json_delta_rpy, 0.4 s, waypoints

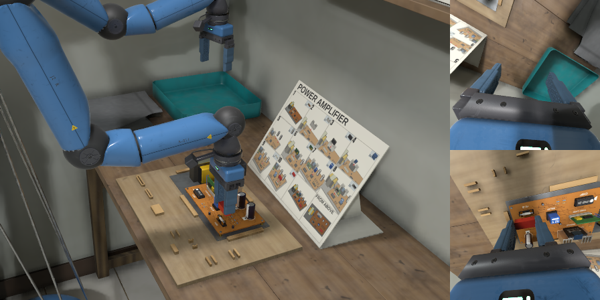R 504 -255 87, 0 0 -100, 1 100 0, 42. L 679 187 277, 0 0 -100, -29 96 0, 94. Base. Camera -13 -1243 870, 40 77 -49, 90 -44 4

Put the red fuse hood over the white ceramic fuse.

{"right": {"position": {"x": -3.8, "y": 4.6, "z": -10.9}, "rotation": {"roll": 0.3, "pitch": 0.3, "yaw": 0.9}, "grip": 0.32}, "left": {"position": {"x": 0.7, "y": -0.1, "z": -0.3}}}
